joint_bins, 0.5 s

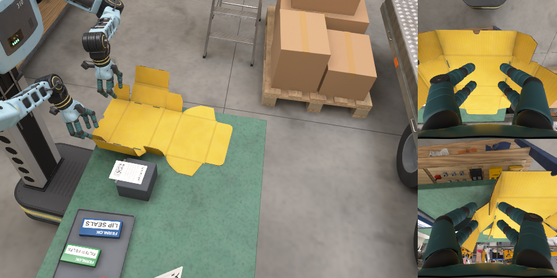R joints 87 51 -120 137 37 -73 9, 379 -154 100, 43 0 -90, 0 100 -1, 34, tips 19 -25 131, 19 26 131, -19 26 131, -19 -25 131. L joints 57 23 -71 112 55 -103 -12, 405 29 144, 14 0 -99, 0 100 0, 41, tips 19 29 131, 19 -28 131, -19 -28 131, -19 28 131. Torso joints 798. Base. Camera 945 -889 1135, -10 62 -78, 97 23 6

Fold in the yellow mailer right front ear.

78 103 105 110 8 92 179 43 128 133 128 128 122 128 128 122 128 128 134 128 128 128 128 128 128 128 128 94 128 128 128 128 128 128 128 128 128 128 128 128 128 128 128 128
